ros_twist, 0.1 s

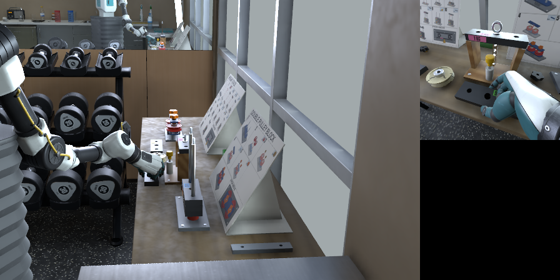R 629 -227 14, 48 28 -83, 49 -87 -1, 24, tips 16 21 124, 16 76 125, 6 44 66, -10 40 59, -21 40 53. Base. Camera -797 -1078 661, 87 38 -30, 41 -91 2

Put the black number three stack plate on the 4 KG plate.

twist: {linear: {x: -0.012, y: -0.005, z: 0.131}, angular: {x: 0.00, y: 0.00, z: 0.00}}
gripper: {position: 0.010}
thumb: {thumb_x: 0.004, thumb_y: 0.012, thumb_z: -0.001}
index: {index_x: 0.000, index_y: -0.019, index_z: 0.000}
middle: {middle_x: 0.000, middle_y: 0.000, middle_z: 0.000}
ring: {ring_x: 0.000, ring_y: 0.000, ring_z: 0.000}
little: {little_x: 0.000, little_y: 0.000, little_z: 0.000}
cmd_vel: {linear: {x: 0.000, y: 0.000}, angular: {z: 0.00}}
